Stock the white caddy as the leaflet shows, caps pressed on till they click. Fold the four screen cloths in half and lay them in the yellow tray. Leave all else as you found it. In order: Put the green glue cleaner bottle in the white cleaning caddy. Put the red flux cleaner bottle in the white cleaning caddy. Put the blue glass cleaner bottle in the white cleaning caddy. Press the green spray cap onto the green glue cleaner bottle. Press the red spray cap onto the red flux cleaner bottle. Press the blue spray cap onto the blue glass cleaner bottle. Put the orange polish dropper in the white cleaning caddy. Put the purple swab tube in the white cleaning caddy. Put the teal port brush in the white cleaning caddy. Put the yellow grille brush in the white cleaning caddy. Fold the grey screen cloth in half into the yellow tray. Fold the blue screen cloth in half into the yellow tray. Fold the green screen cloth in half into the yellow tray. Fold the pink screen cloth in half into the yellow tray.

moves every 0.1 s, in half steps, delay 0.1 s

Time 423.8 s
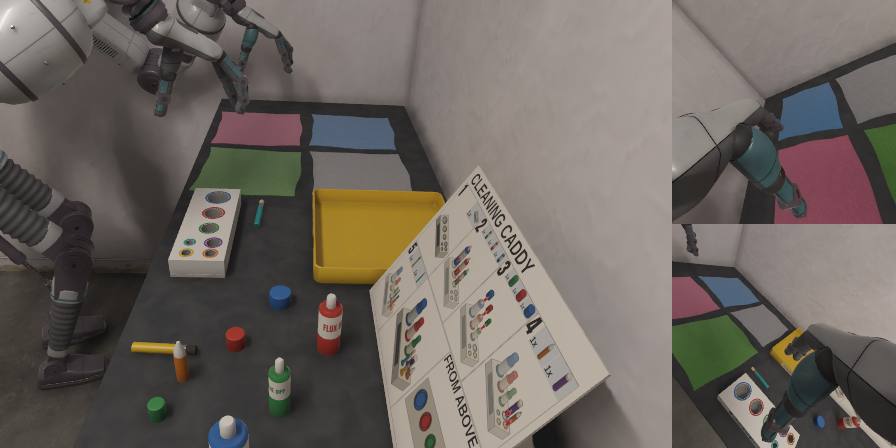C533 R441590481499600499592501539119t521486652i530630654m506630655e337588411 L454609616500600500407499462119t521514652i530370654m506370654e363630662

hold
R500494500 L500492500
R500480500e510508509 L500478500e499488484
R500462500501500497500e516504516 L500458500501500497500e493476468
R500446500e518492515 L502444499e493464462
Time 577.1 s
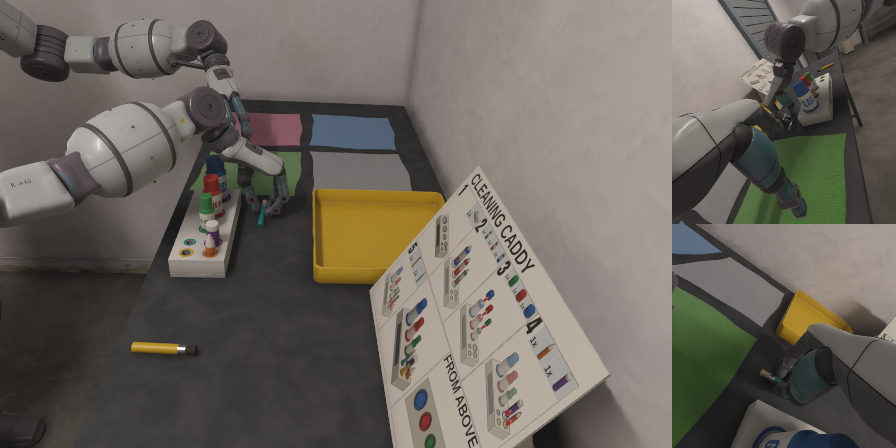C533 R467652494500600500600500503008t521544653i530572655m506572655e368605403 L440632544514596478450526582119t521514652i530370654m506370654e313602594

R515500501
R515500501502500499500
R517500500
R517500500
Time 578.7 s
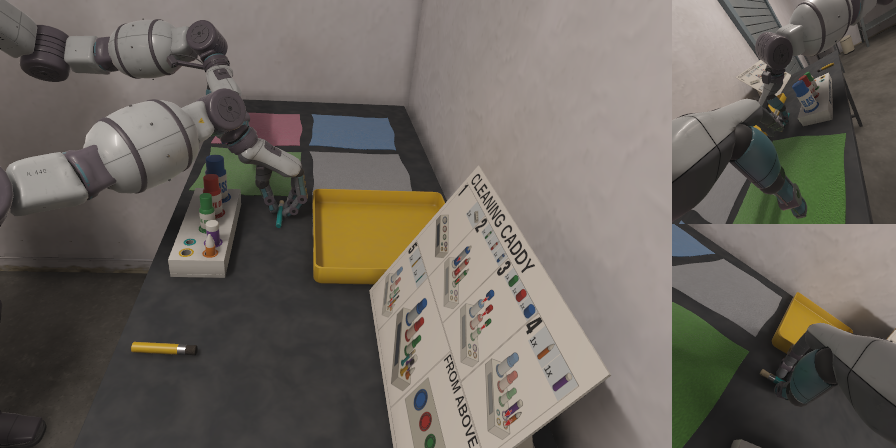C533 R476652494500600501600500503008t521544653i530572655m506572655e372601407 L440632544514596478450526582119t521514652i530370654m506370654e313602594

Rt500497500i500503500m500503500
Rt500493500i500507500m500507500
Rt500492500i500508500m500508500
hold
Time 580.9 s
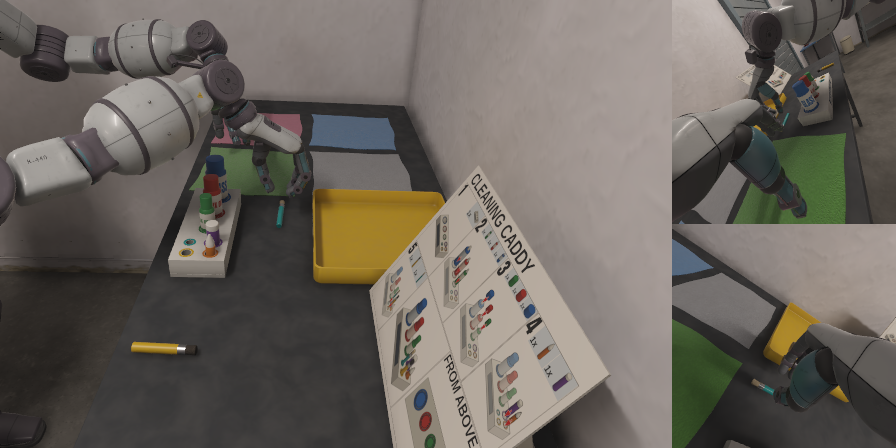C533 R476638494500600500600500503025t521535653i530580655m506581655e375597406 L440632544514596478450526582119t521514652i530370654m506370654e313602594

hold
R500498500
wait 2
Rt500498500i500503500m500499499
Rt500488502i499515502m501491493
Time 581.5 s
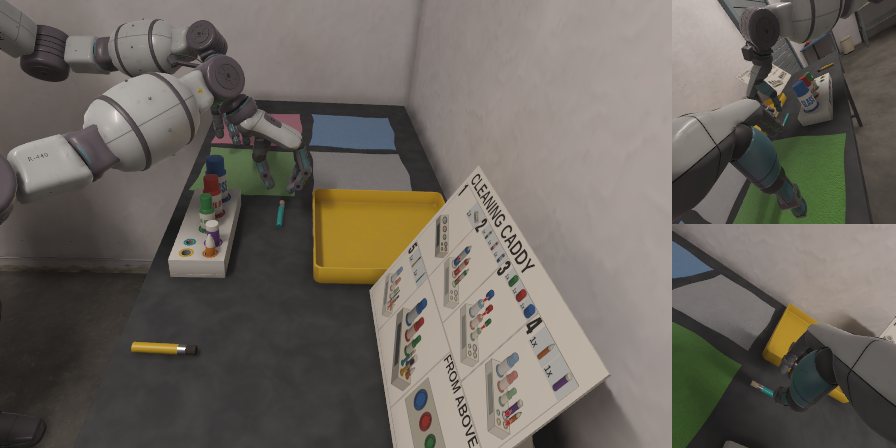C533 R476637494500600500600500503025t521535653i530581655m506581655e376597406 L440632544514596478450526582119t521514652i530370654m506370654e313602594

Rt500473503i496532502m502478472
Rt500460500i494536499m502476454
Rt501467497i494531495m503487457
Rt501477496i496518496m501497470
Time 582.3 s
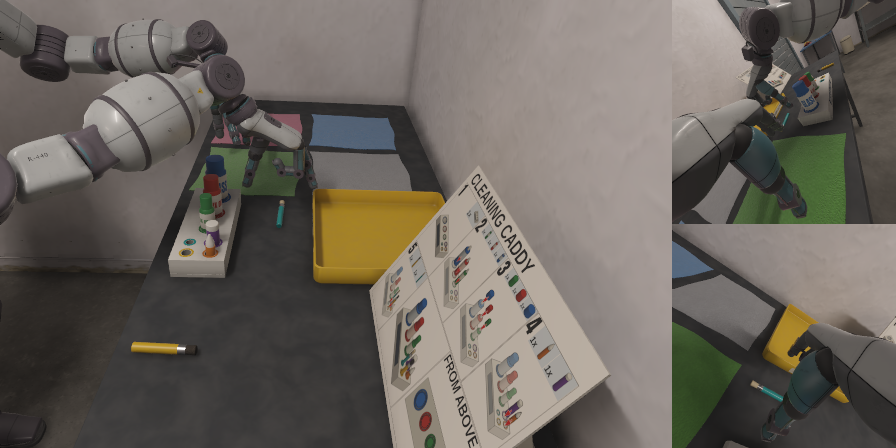C533 R476637494500600500600500503086t521486652i522629653m508554593e376597406 L440632544514596478450526582119t521514652i530370654m506370654e313602594

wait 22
Rt500507502i499492502
Rt500510502i499489502
Rt500513501i500487501
Rt500512500i500489500
Rt500510500i500490500
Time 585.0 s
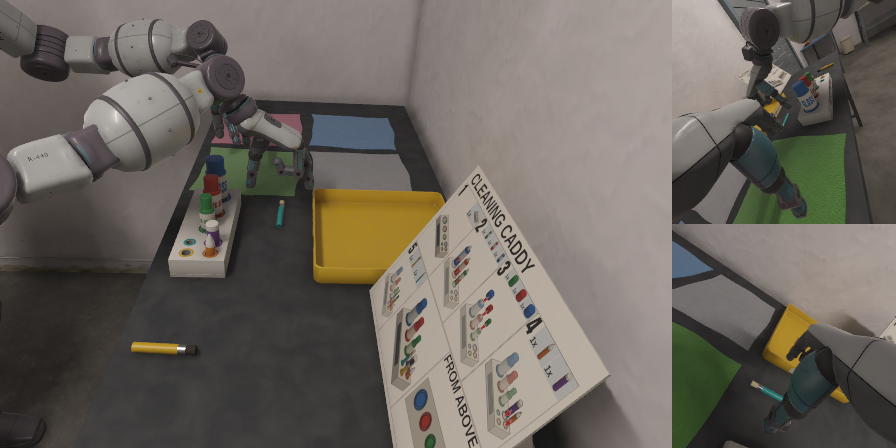C533 R476637494500600500600500503066t522498654i522616655m508554593e376597406 L440632544514596478450526582119t521514652i530370654m506370654e313602594

Rt500509500i500490500
Rt500509499i500490494
Rt500509494i501490488
Rt501510488i502491484
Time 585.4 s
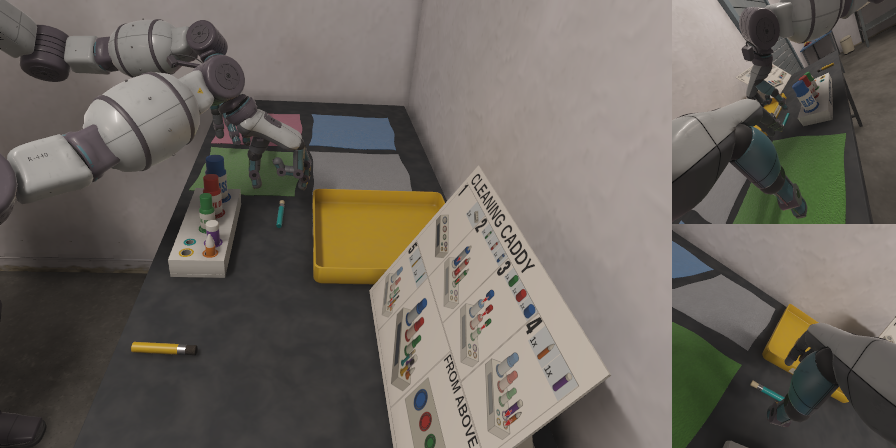C533 R476637494500600500600500503047t522511653i522601651m508554593e376597406 L440632544514596478450526582119t521514652i530370654m506370654e313602594

Rt502510484i503491487
Rt502507487i502491492
Rt501507491i502491497
Rt500508496
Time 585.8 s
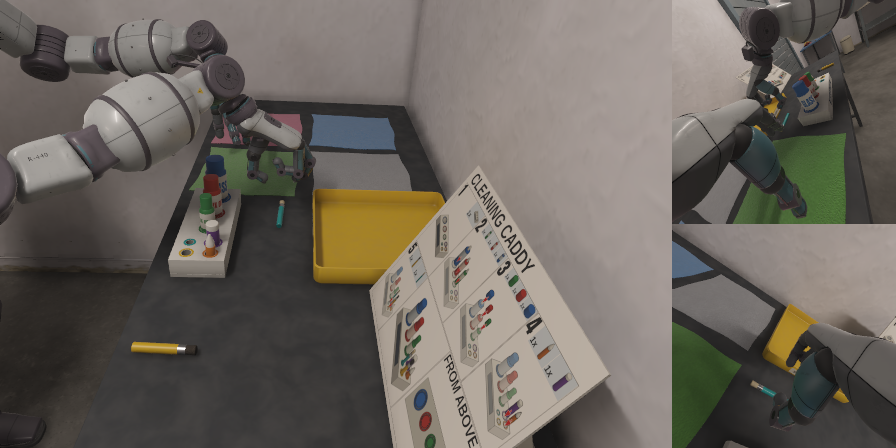C533 R476637494500600500600500503028t524523636i525589635m508554593e376597406 L440632544514596478450526582119t521514652i530370654m506370654e313602594

Rt500509498i501495500
Rt500508500i500496501
Rt500503500i500496500
Rt500501500
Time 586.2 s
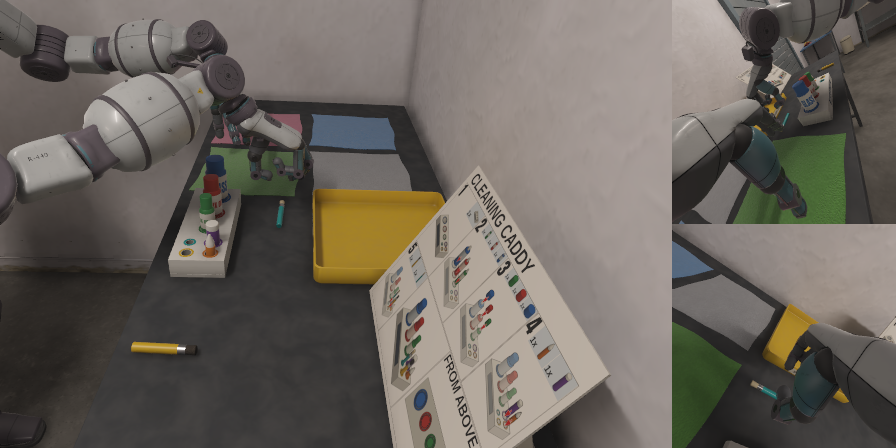C533 R476637494500600500600500503016t524532633i526582635m508554593e376597406 L440632544514596478450526582119t521514652i530370654m506370654e313602594

Rt500501500i500499500
Rt500503500
Rt500500499i500498500
Rt500501499i500497499m500500497
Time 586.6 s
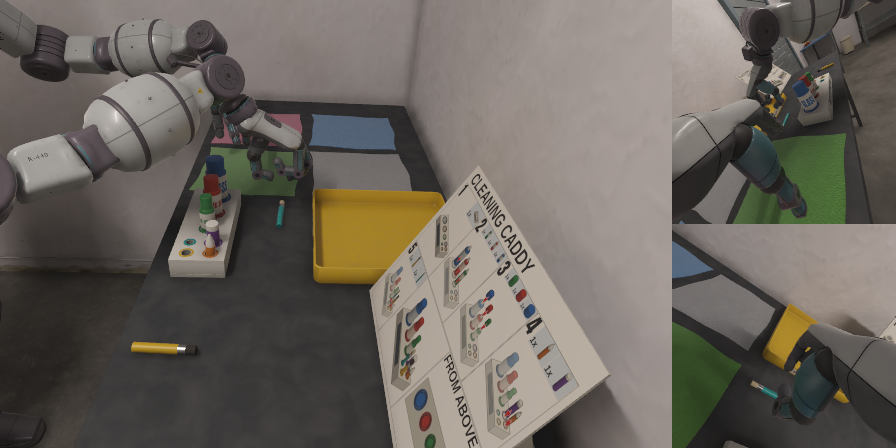C533 R476637494500600500600500503012t524535633i526580635m508554593e376597406 L440632544514596478450526582119t521514652i530370654m506370654e313602594

Rt500502500i500500499m500500501
Rt500502500i500499499m500500499
Ri500502501m500500502
Ri500501501
Rm500500501
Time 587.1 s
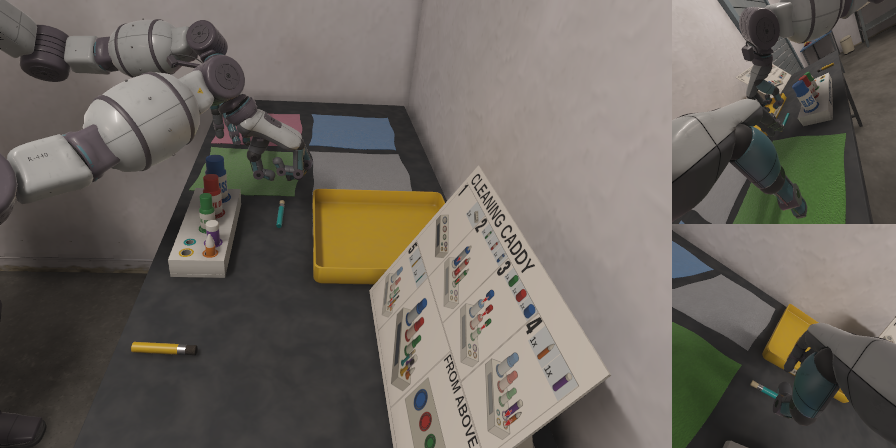C533 R476637494500600500600500503010t524537634i526580635m508554593e376597406 L440632544514596478450526582119t521514652i530370654m506370654e313602594

Rt500500501
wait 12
R500504500
R500506500
R498510501
R498510501
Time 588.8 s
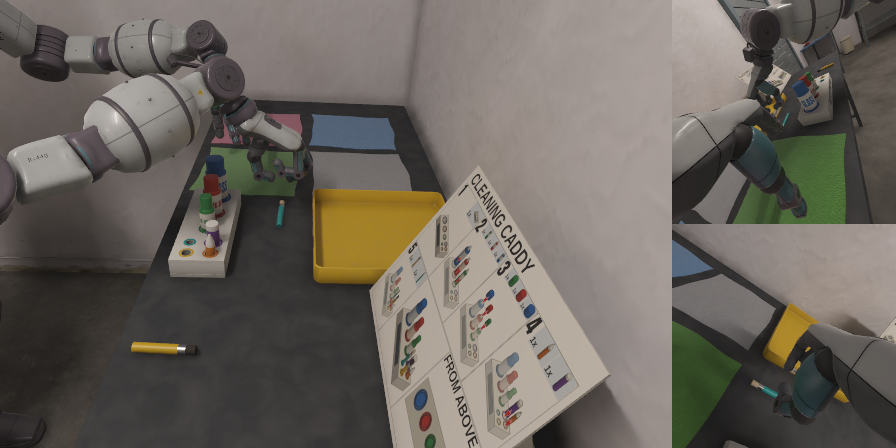C533 R476638494500600500600500503010t524537634i526580635m508554593e375597406 L440632544514596478450526582119t521514652i530370654m506370654e313602594

R500510500
R500508500
R500508500
R500510500
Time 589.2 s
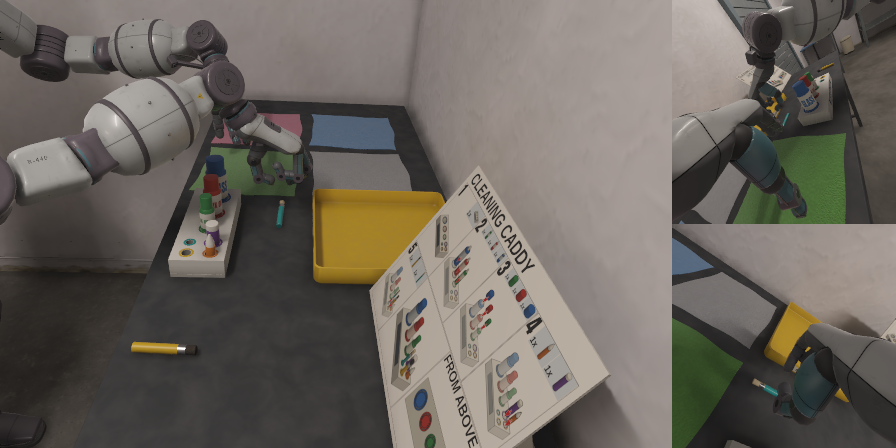C533 R476640495500600500600500503010t524537634i526580635m508554593e375598407 L440632544514596478450526582119t521514652i530370654m506370654e313602594

R500510500
R500508500e502500495
R500504500e502498495
hold
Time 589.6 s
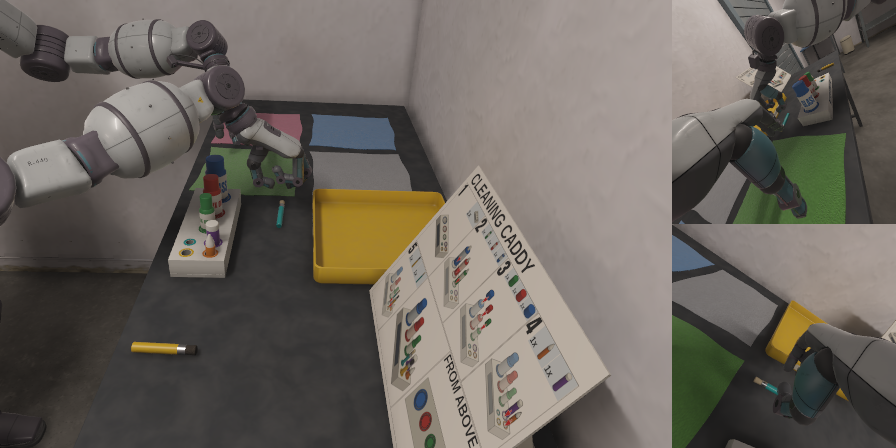C533 R476642494500600500600500503010t524537634i526580635m508554593e375598406 L440632544514596478450526582119t521514652i530370654m506370654e313602594

hold
hold
hold
R500500500
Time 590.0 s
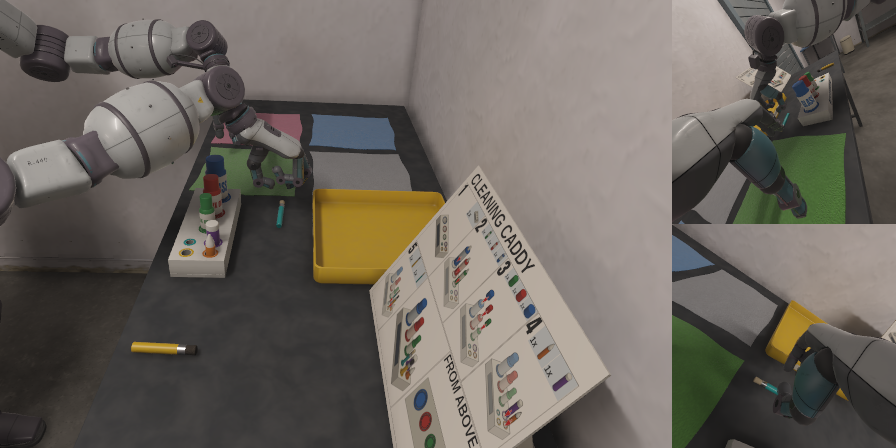C533 R476642495500600500600500503010t524537634i526580635m508554593e375598406 L440632544514596478450526582119t521514652i530370654m506370654e313602594

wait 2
R500502500
R500508500
R500512500
R500512500
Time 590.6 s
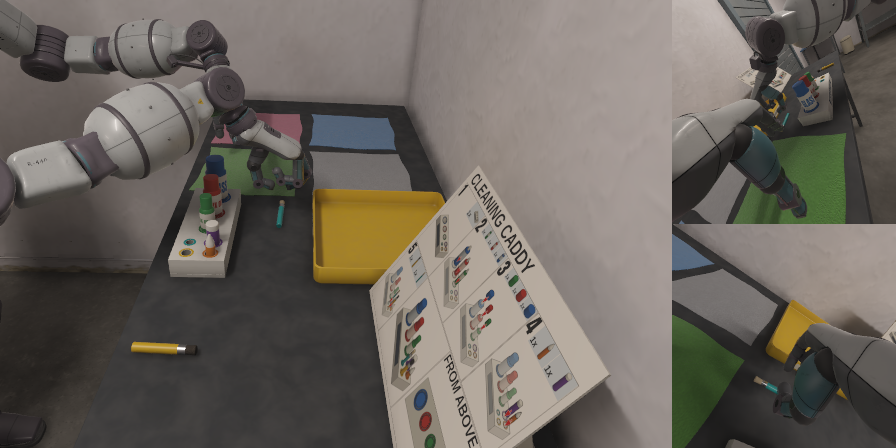C533 R476643494500600500600500503010t524537634i526580635m508554593e374599406 L440632544514596478450526582119t521514652i530370654m506370654e313602594

R500510500
R500512500
R500512500
R500512500
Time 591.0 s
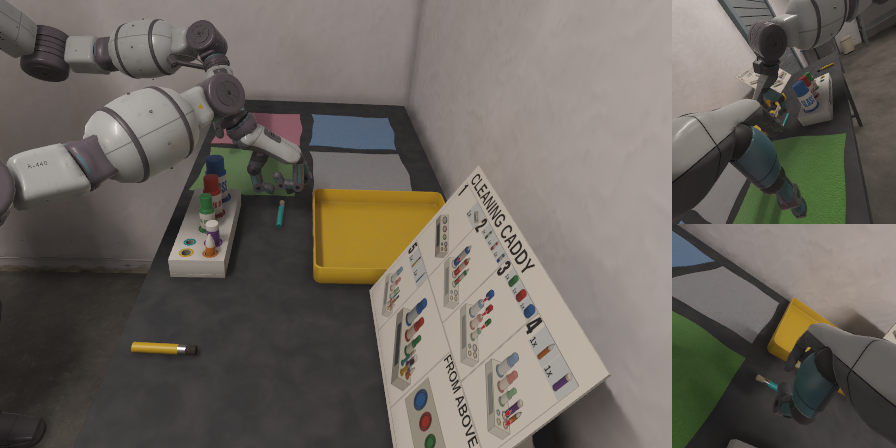C533 R476646494500600500600500503010t524537634i526580635m508554593e374599407 L440632544514596478450526582119t521514652i530370654m506370654e313602594

R500512500
R500512500
R500512500
R500512500
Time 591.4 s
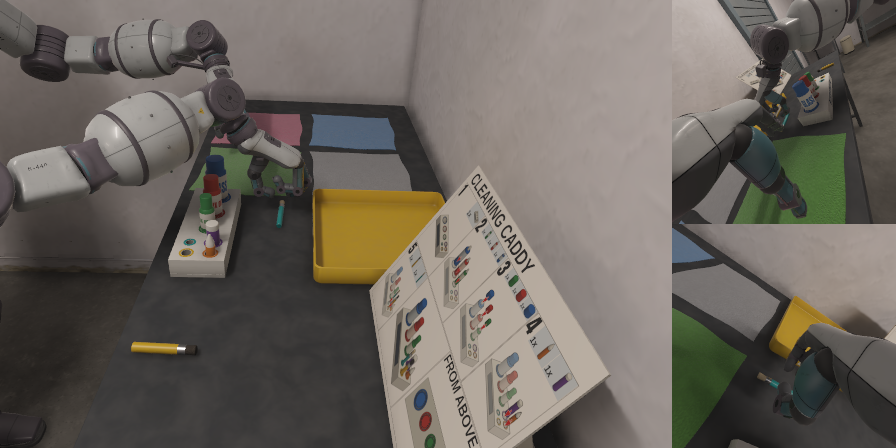C533 R476648494500600500600500503010t524537634i526580635m508554593e373600407 L440632544514596478450526582119t521514652i530370654m506370654e313602594

R500512500
R500512500
R500512500
R500512500
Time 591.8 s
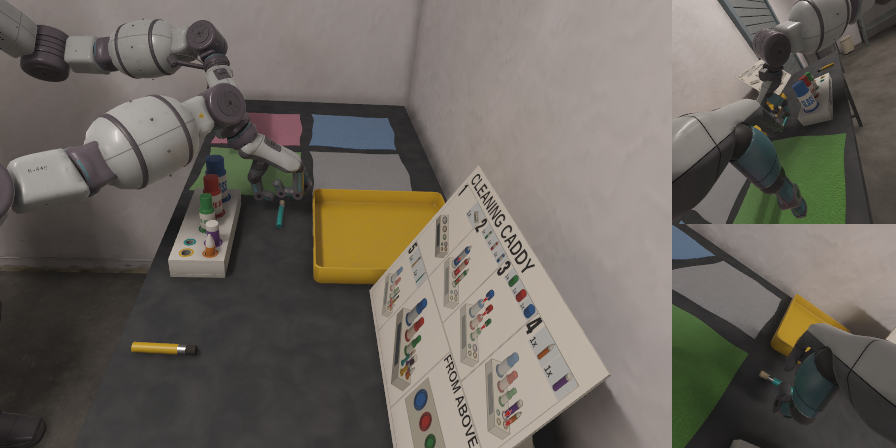C533 R476651495500600500600500503010t524537634i526580635m508554593e373601407 L440632544514596478450526582119t521514652i530370654m506370654e313602594

R500512500
R500510500
R500508500
R500506500
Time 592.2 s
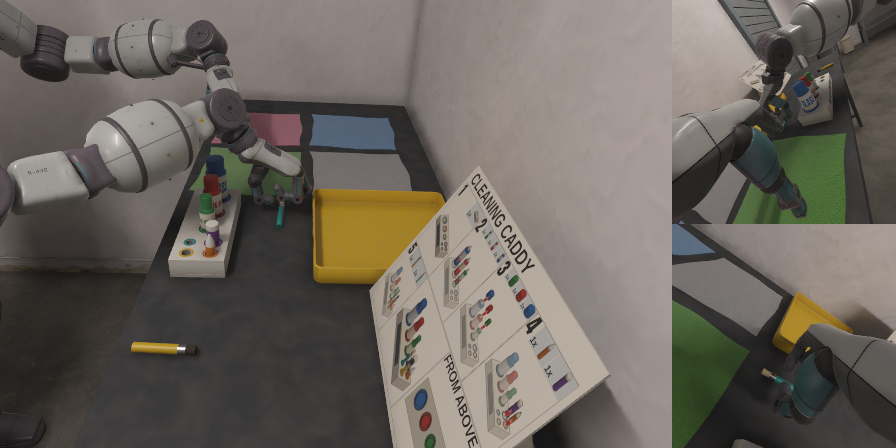C533 R476653495500600500600500503010t524537634i526580635m508554593e372601408 L440632544514596478450526582119t521514652i530370654m506370654e313602594

R500508500
R500508500
R500506500
R500506500
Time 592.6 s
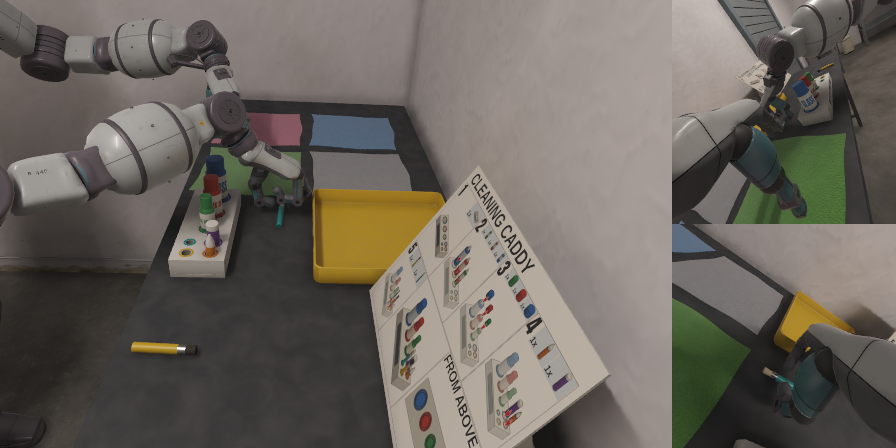C533 R476654495500600500600500503010t524537634i526580635m508554593e372602408 L440632544514596478450526582119t521514652i530370654m506370654e313602594

R500506500
R500508500
R500508500
R500508500
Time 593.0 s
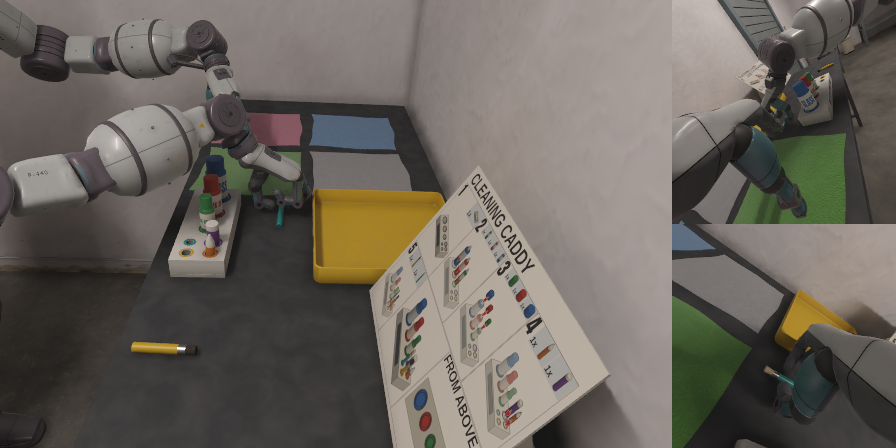C533 R476656495500600500600500503010t524537634i526580635m508554593e371602408 L440632544514596478450526582119t521514652i530370654m506370654e313602594

R500506500
R500506500
R500508500
R500508500
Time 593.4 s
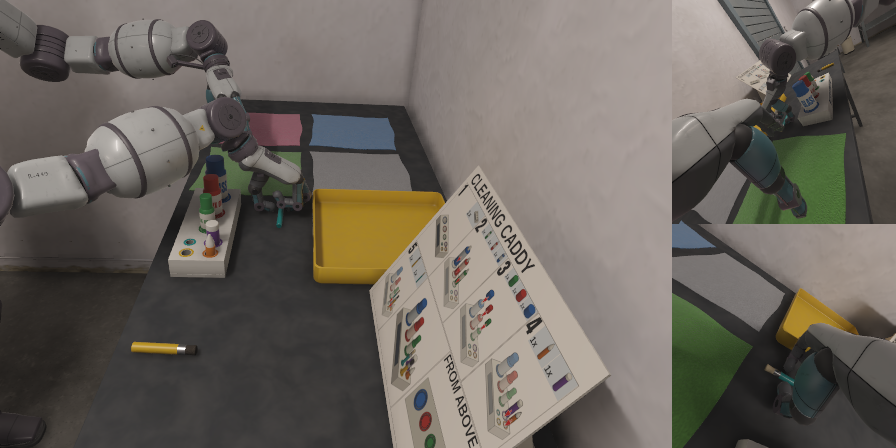C533 R476657495500600500600500503010t524537634i526580635m508554593e371602409 L440632544514596478450526582119t521514652i530370654m506370654e313602594

R500506500
R500504500
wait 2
R500500500
hold
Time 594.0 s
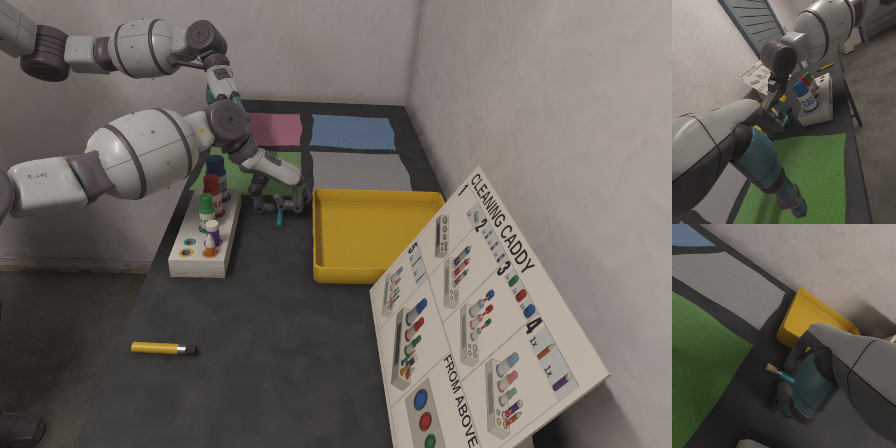C533 R476658495500600500600500503010t524537634i526580635m508554593e371602409 L440632544514596478450526582119t521514652i530370654m506370654e313602594

hold
hold
Ri499501500
hold
hold
R500502500
hold
R500504500
hold
hold
Ri499500501
Rt500500499
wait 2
Rt500503500i500497500
R500502500t500504500i500495500
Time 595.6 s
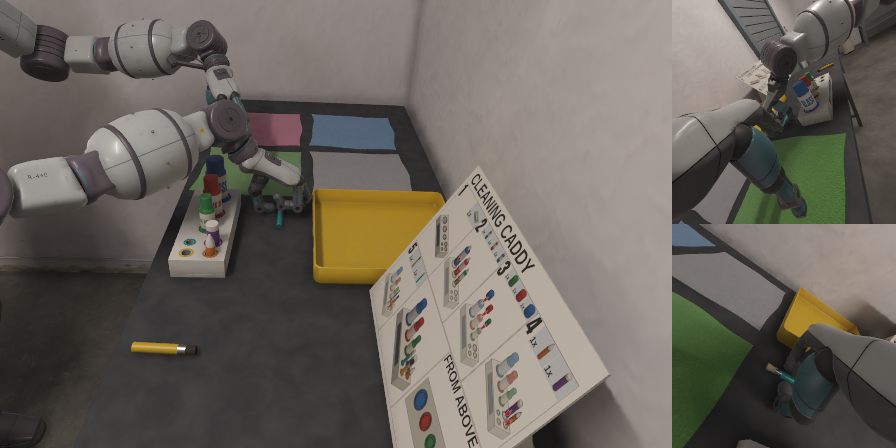C533 R476658495500600500600500503009t524537633i526580635m508554593e371603409 L440632544514596478450526582119t521514652i530370654m506370654e313602594

hold
Rt500503500i500495500
Ri500496501
Ri500496500
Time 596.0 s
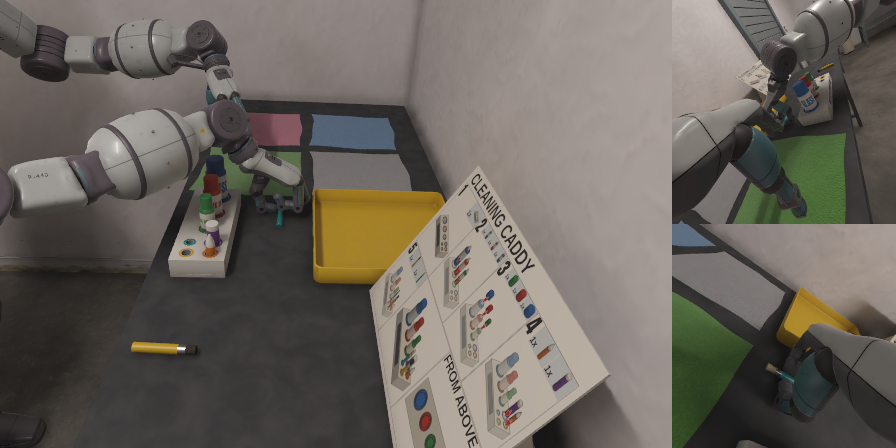C533 R476658495500600500600500503002t524541633i527574635m509554593e371602409 L440632544514596478450526582119t521514652i530370654m506370654e313602594

Rt500503500i501495500
Rt500503500i501495500
Rt500500501i500500501
Rt500501499i500499499m500500499
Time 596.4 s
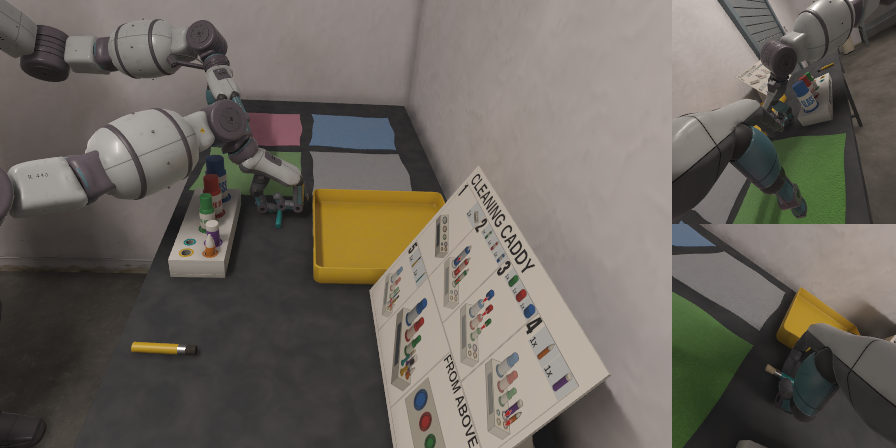C533 R476658495500600500600500503000t524543633i527571636m509554593e371602409 L440632544514596478450526582119t521514652i530370654m506370654e313602594

Rt500502498i500498498m500499496
hold
Rt500503499i500497499m500500496
Rm500500496
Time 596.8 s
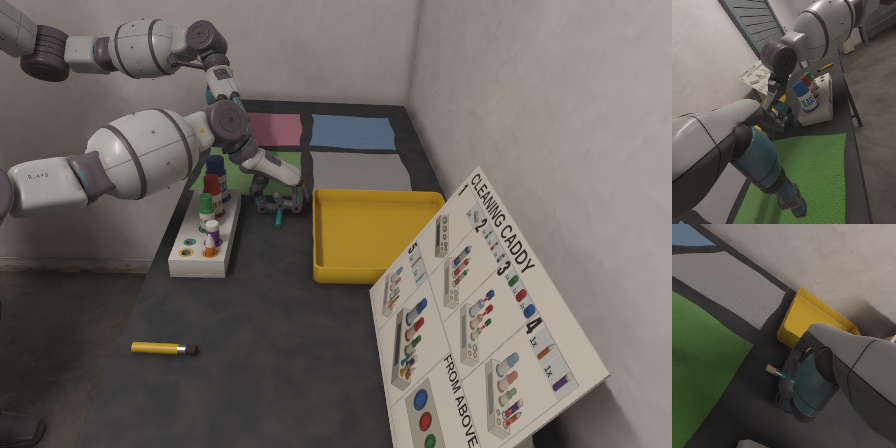C533 R476658495500600500600500503000t524543632i527570634m509554589e371603409 L440632544514596478450526582119t521514652i530370654m506370654e313602594

R500502500m500500496
Rm500500496
Rt501503499m500500496
hold
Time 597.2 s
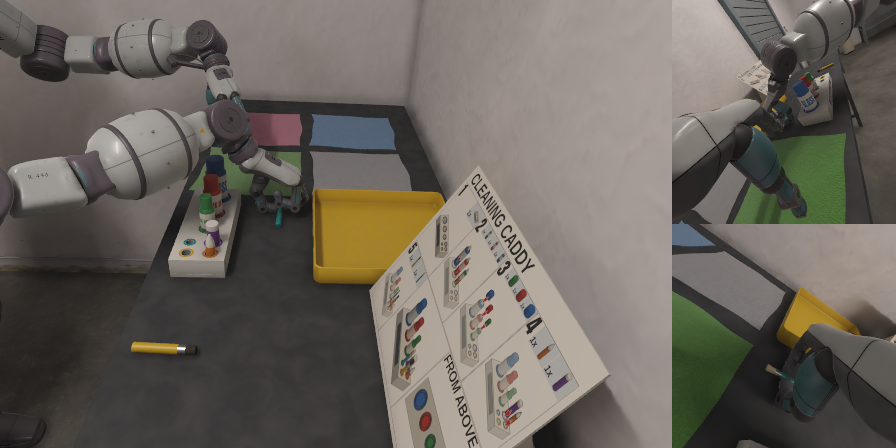C533 R476658495500600500600500503000t524543633i527570635m509554583e371602409 L440632544514596478450526582119t521514652i530370654m506370654e313602594

Rm500501498
R500504500
hold
hold
R500502500
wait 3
R500496500
R500492500
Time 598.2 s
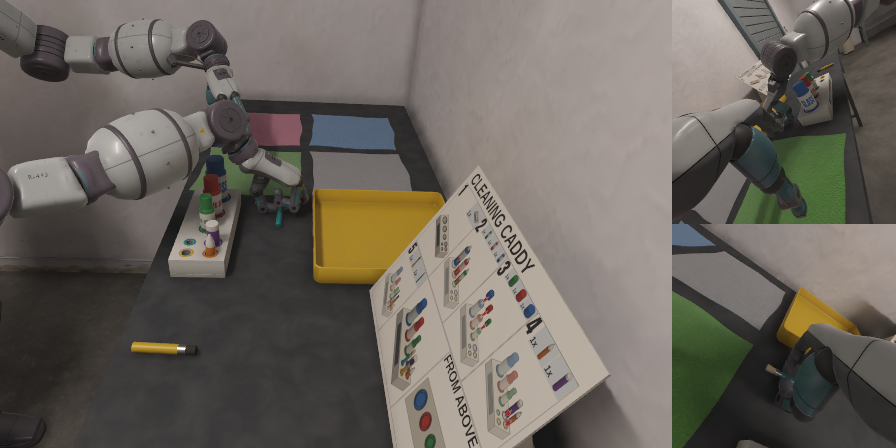C533 R476658495500600500600500503000t524543633i527570635m509555581e371603409 L440632544514596478450526582119t521514652i530370654m506370654e313602594

R500486500
R500482500
R500482500
R499482498
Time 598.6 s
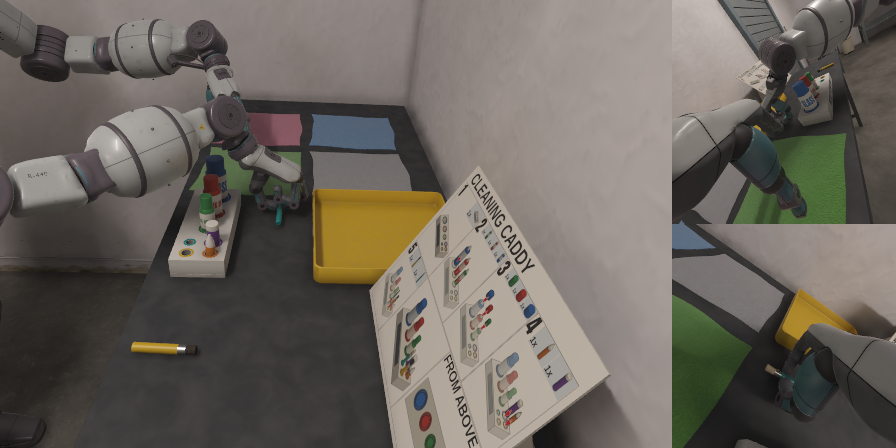C533 R476656495500600500600500503000t524543633i527570635m509555581e371602408 L440632544514596478450526582119t521514652i530370654m506370654e313602594

R499482498
R500480500
R500480500
R500482500
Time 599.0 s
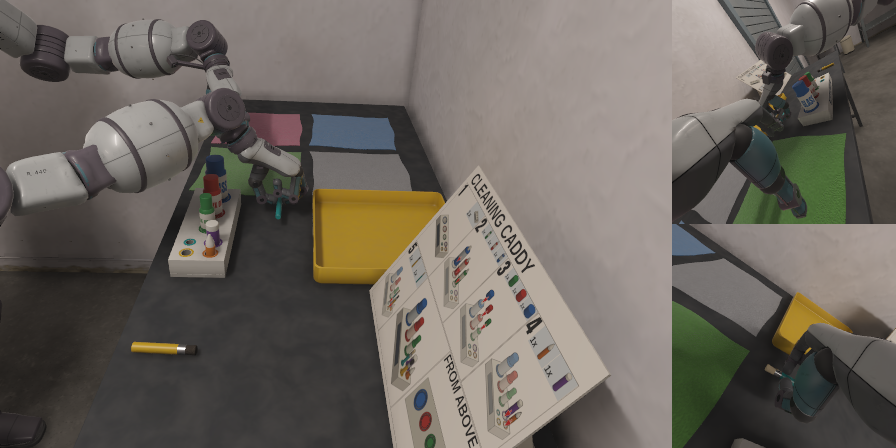C533 R476651494500600500600500503000t524543633i527570635m509555581e372601408 L440632544514596478450526582119t521514652i530370654m506370654e313602594

R500482500
R500480500
R500474500
R500470500
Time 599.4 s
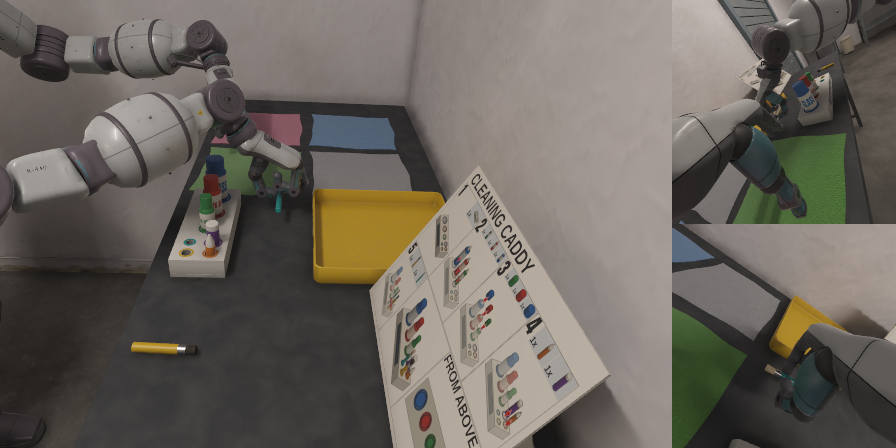C533 R476647494500600500600500503000t524543633i527570635m509555581e373600407 L440632544514596478450526582119t521514652i530370654m506370654e313602594

R500466500
R500468500e511488496
R500474500e511488496
R500482500
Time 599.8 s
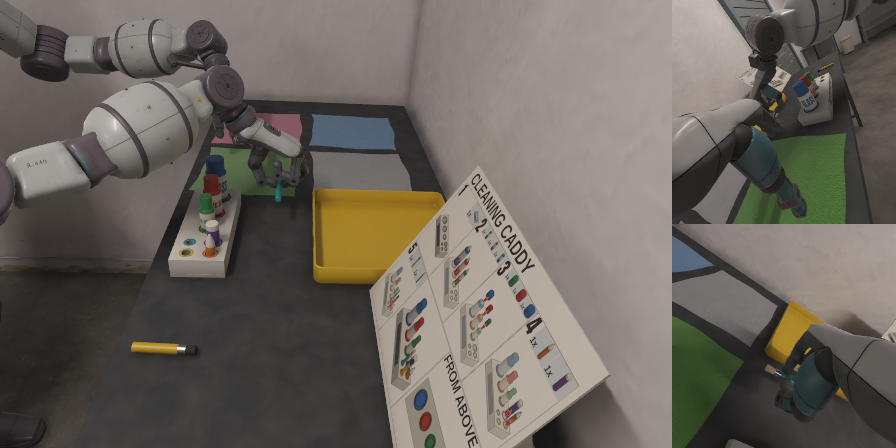C533 R476640494500600500600500503000t524543633i527570635m509555581e375598406 L440632544514596478450526582119t521514652i530370654m506370654e313602594

R498490501
hold
hold
hold
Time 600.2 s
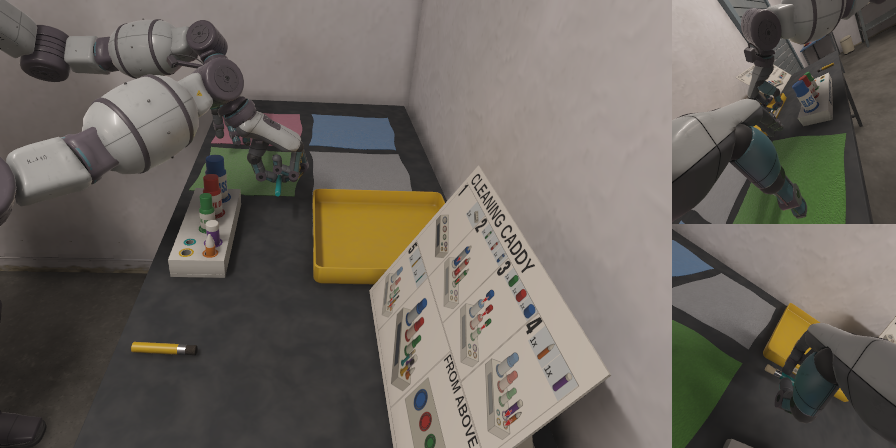C533 R476638494500600500600500503000t524543633i527570635m509555581e375598406 L440632544514596478450526582119t521514652i530370654m506370654e313602594

R498486494506504498500
R497470484511506494500
R493456473514510491500
R491448467518512490500
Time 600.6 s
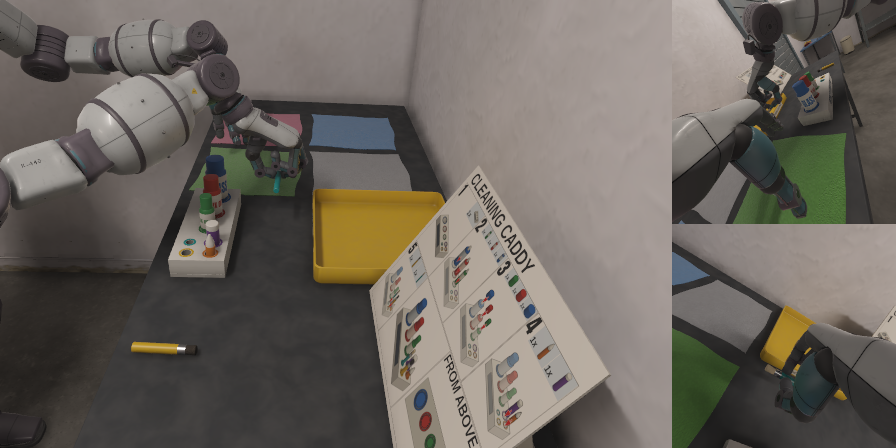C533 R476634493503600505600497500000t524543633i527570635m509555581e374599404 L440632544514596477450527582119t521514652i530370654m506370654e313602594

R488446466521512488500
R488444466521512488500e478518455
R488446466521514488500
R491444467521514488500
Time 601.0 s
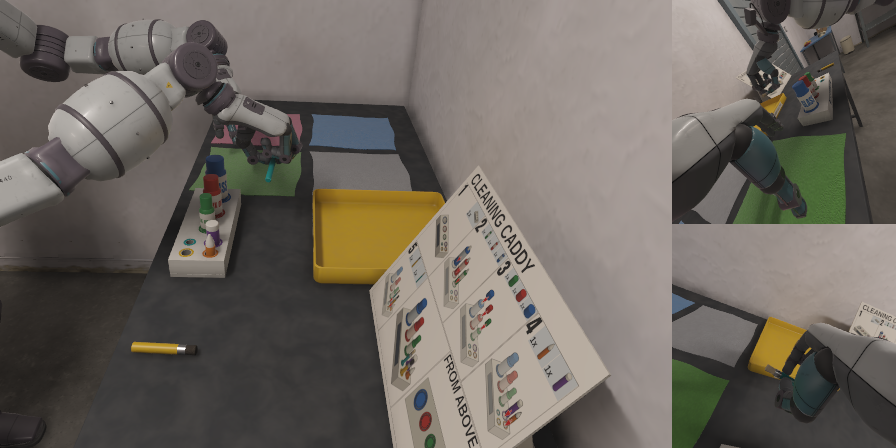C533 R474622486513597519599489489000t524543633i527570635m509555581e369604395 L440632544514596477450527582119t521514652i530370654m506370654e313602594

R487452469519512489500
R485458469519512489500
R483468470521514488500
R481478470521514486500
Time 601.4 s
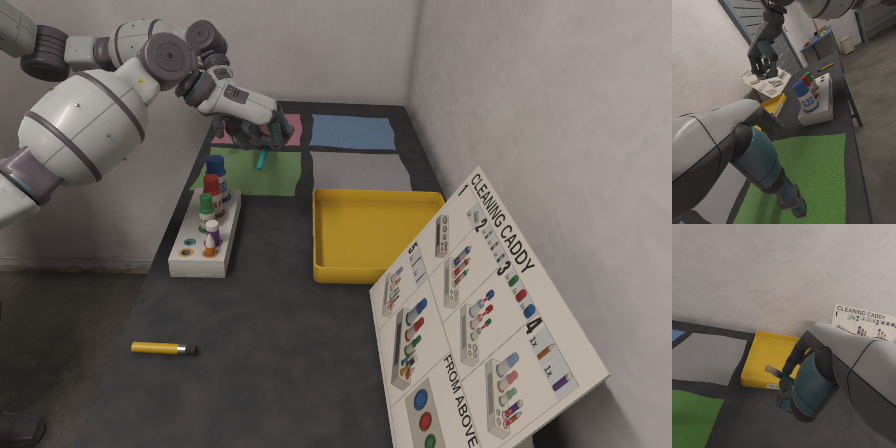C533 R471610479525591533596483476000t524543633i527570635m509555581e361610387 L440632544514596477450527582119t521514652i530370654m506370654e313602594

R478488474519512487500e455530473
R476496474519512489500e452532476
R475498477521512488500e447534482
R474502475521514486500e442538486
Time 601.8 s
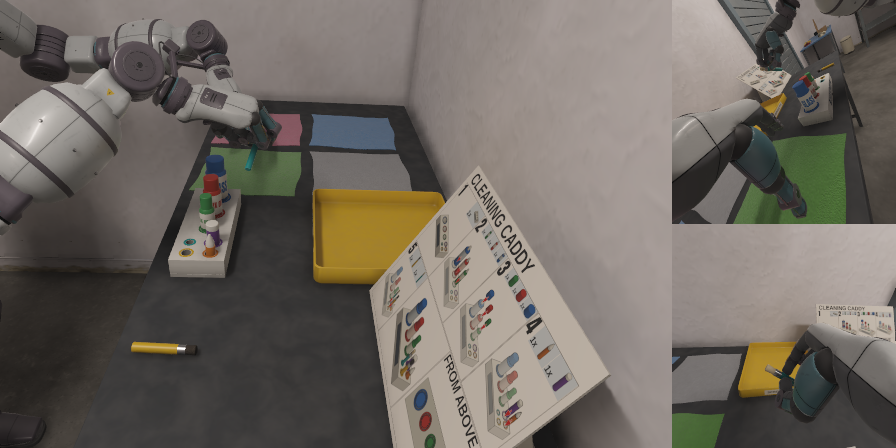C533 R467608474536583543591479465000t524543633i527570635m509555581e351617382 L440632544514596477450526582119t521514652i530370654m506370654e313602594

R476498474521514486500
R475500477521512486500
R477500476521512486500
R475502477521514488500
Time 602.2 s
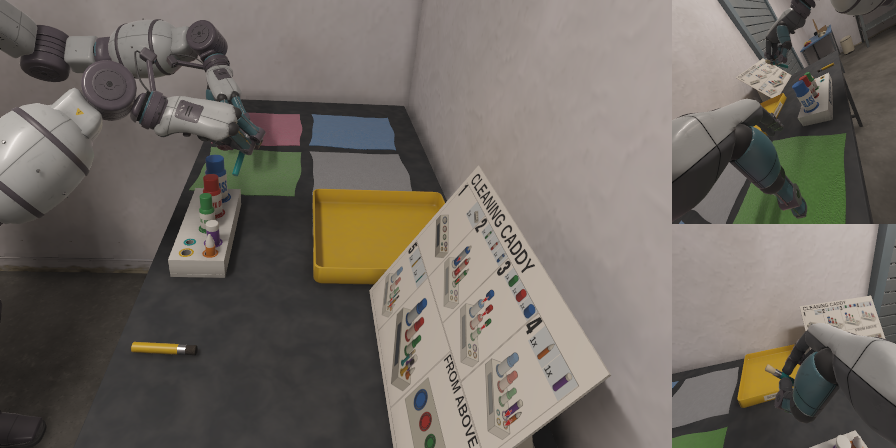C533 R462607469548571551585477453000t524543633i527570635m509555581e338624380 L440632544514596477450527582119t521514652i530370654m506370654e313602594

R475500477521514488500
R476500479521514486500
R477500476519514487500e437526509
R475500477519514487500e438524511
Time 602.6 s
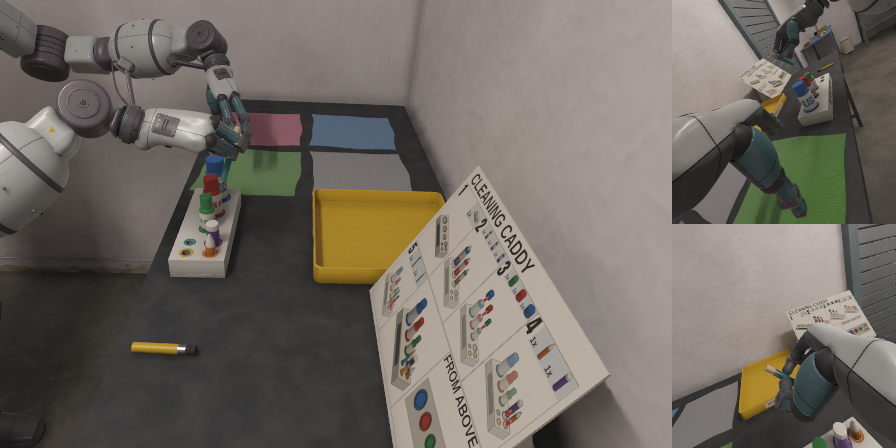C533 R458606465558560555579478442000t524543633i527570635m509555581e328629382 L440632544514596477450527582119t521514652i530370654m506370654e313602594

R477500476521514486500
R476504479521512488500
R476500479521512486500
R476500479521514486500e443518513
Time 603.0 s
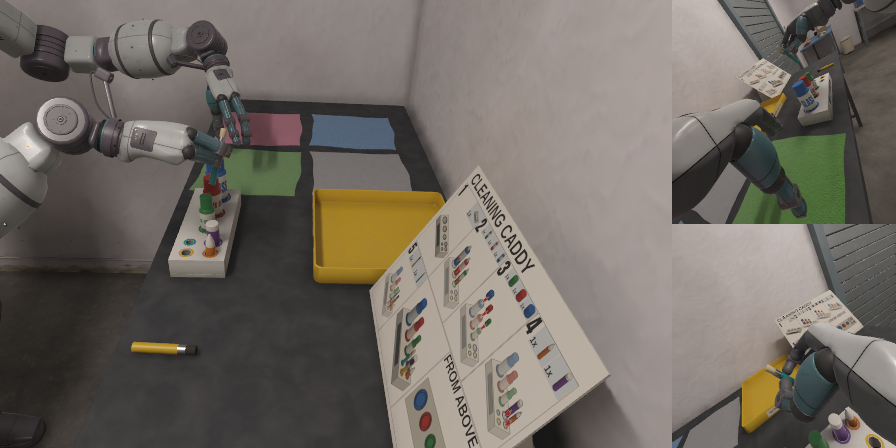C533 R453605460568546558571480432000t524543633i527570635m509555581e315634385 L440632544514596478450526582119t521514652i530370654m506370654e313602594

R476502479521514486500e455510499
R478500478521514486500e463506492
R478500478521514488500e463506496
R476502481521512488500e457508511
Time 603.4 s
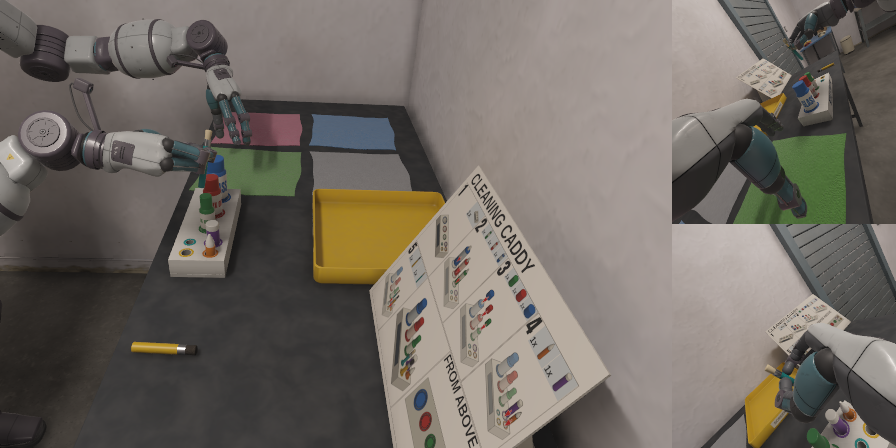C533 R448604455577530556562485423000t524543633i527570635m509555581e305636385 L440632544514596478450526582119t521514652i530370654m506370654e313602594

R476500481521512486500e458508512
R478500480521514486500e466506505
R478498480521514486500e474502498
R478500480521514486500e474502498
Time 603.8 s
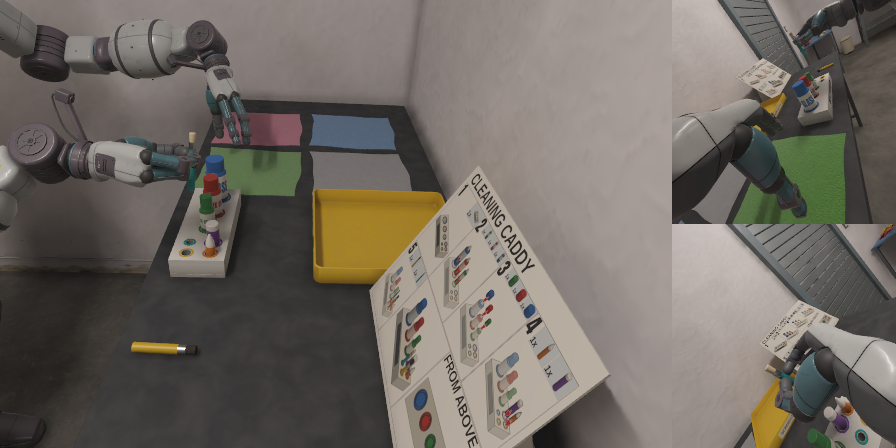C533 R444604451584515552553492416000t524543633i527570635m509555581e297638386 L440632544514596478450526582119t521514652i530370654m506370654e313602594

R480506484521512486500e469506515
R482518489518512490500e462508532
R489534499511508494500
R496550506
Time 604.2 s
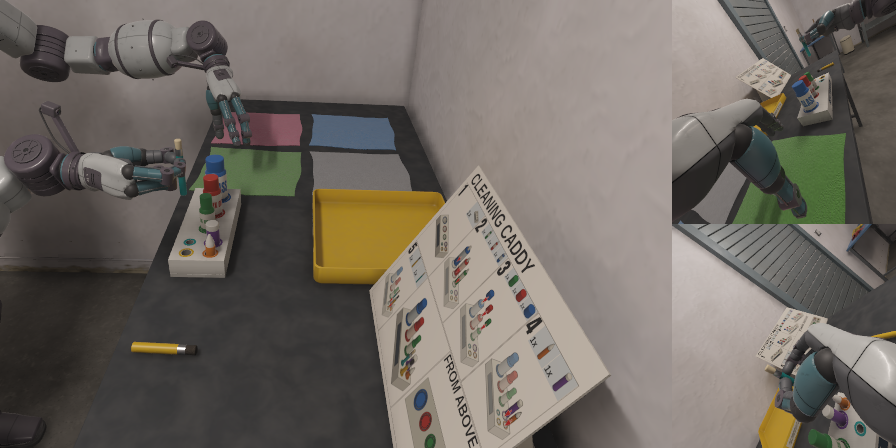C533 R440606448589501545545500411000t524543633i527570635m509555581e289639390 L440631544514596478450527582119t521514652i530370654m506370654e313602594

R500570506502500499500e479502512
R502572506e485502505
R501564504e490502501
R499554503e492500501
